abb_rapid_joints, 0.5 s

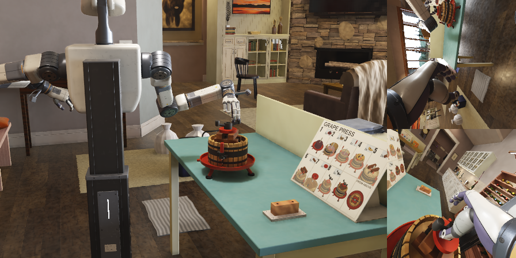R joints 47 4 78 97 -115 -101 76, 151 -580 269, -47 5 -88, -88 7 47, 82, tips 16 -4 124, 24 93 126, 6 94 126, -10 40 66, -21 40 59. L joints 40 79 -54 119 112 -40 -100, 474 243 281, 60 -18 -78, 26 96 -2, 32, tips 15 -23 125, 23 -70 125, 7 -71 126, -10 -40 66, -22 -39 60. Torso joints 818. Base. Camera -1690 -136 714, 96 -13 -25, -13 -99 0
T_ROB_R: MoveAbsJ [47.5,4.5,78.0,96.9,-114.9,-101.1,76.2], vmax, fine, tool0;
T_ROB_R: g_MoveTo 82.2;
T_ROB_R: Set_thumb [16.2,-3.7,123.7];
T_ROB_R: Set_index [24.0,93.5,125.8];
T_ROB_R: Set_middle [6.3,93.6,125.6];
T_ROB_R: Set_ring [-9.8,40.1,66.2];
T_ROB_R: Set_little [-21.0,39.6,59.2];
T_ROB_L: MoveAbsJ [40.1,78.7,-53.5,118.6,112.0,-39.8,-99.7], vmax, fine, tool0;
T_ROB_L: g_MoveTo 32.1;
T_ROB_L: Set_thumb [15.2,-23.2,124.6];
T_ROB_L: Set_index [23.5,-69.9,125.3];
T_ROB_L: Set_middle [6.6,-70.8,125.6];
T_ROB_L: Set_ring [-9.8,-40.3,66.1];
T_ROB_L: Set_little [-21.7,-38.7,59.7];
Set_torso [818.0];
Set_base [0.0,0.0,0.0];

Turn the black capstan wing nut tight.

T_ROB_R: MoveAbsJ [49.5,4.7,75.5,99.0,-116.5,-100.3,71.7], vmax, fine, tool0;
T_ROB_R: g_MoveTo 72.4;
T_ROB_R: Set_thumb [14.8,-1.0,124.9];
T_ROB_R: Set_index [24.0,87.5,125.9];
T_ROB_R: Set_middle [6.3,86.1,125.6];
T_ROB_R: Set_ring [-9.9,40.2,65.4];
T_ROB_R: Set_little [-20.8,39.6,59.3];
T_ROB_L: MoveAbsJ [40.1,78.7,-53.5,118.6,112.1,-39.8,-99.8], vmax, fine, tool0;
T_ROB_L: g_MoveTo 32.0;
T_ROB_L: Set_thumb [14.5,-23.1,124.6];
T_ROB_L: Set_index [23.6,-69.7,125.3];
T_ROB_L: Set_middle [6.7,-70.1,125.6];
T_ROB_L: Set_ring [-9.9,-40.3,65.8];
T_ROB_L: Set_little [-21.5,-38.7,59.7];
